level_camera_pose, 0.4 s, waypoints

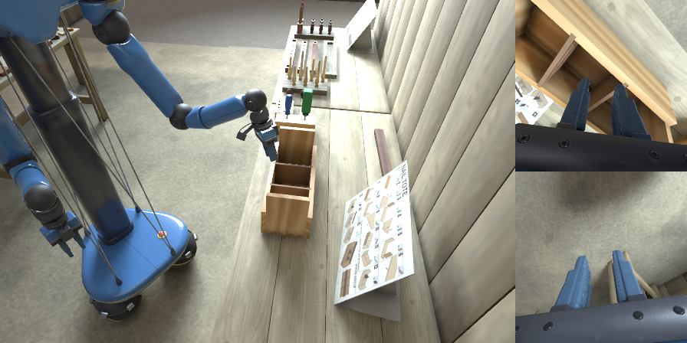R -588 912 593, 8 99 -9, 65 2 76, 30. L 46 798 913, 25 96 -11, -35 19 92, 30. Base. Camera 993, 0 69 72, 100 1 0
R353728398508599491565502576030 L512700478525596489465519592030 B500500500

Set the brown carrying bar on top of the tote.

L501702504540591491434536566030
